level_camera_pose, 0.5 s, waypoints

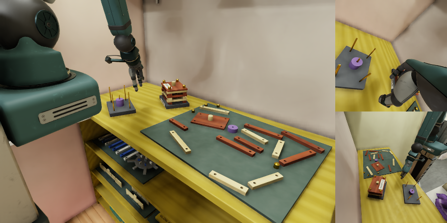R -139 281 891, 9 100 -1, 17 0 99, 35, tips 15 12 124, 15 80 126, 6 44 74. Base. Camera 424, 0 42 91, 100 1 0
R465570473509600499517500599035t500500500i500500500m500500500 B500500500

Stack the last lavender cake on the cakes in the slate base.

R510580451506600496555500583035
